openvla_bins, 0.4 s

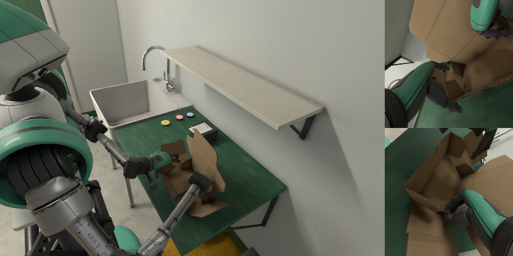R 50 290 903, 36 77 52, -31 -43 85, 0, tips 13 39 123, 22 51 125, 4 51 123, -10 43 56, -22 42 51. L -113 180 977, 8 46 89, -76 60 -24, 96, tips 15 12 123, 24 -106 124, 6 -107 126, -10 -40 67, -21 -39 60. Base. Camera 807, 5 -80 -59

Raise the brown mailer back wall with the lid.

128 128 128 128 128 128 0 127 128 128 127 125 126 128 128 128 128 128 128 128 128 128 133 127 131 126 127 129 255 128 128 128 128 128 128 128 128 128 128 128 128 128 128 128 128 128 128
